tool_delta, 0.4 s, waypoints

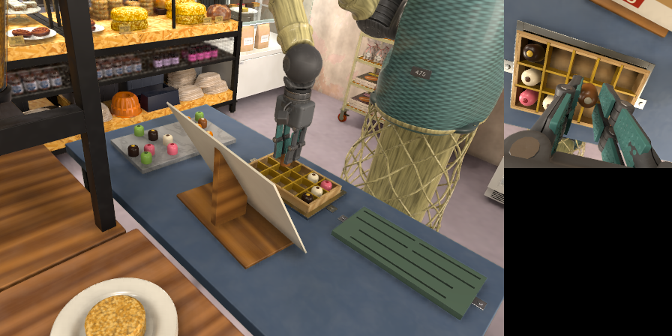R 138 488 845, 0 100 0, -70 0 71, 25. Camera 586, 5 54 84, 100 -10 0

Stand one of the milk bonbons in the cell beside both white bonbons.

R483442521501500500497
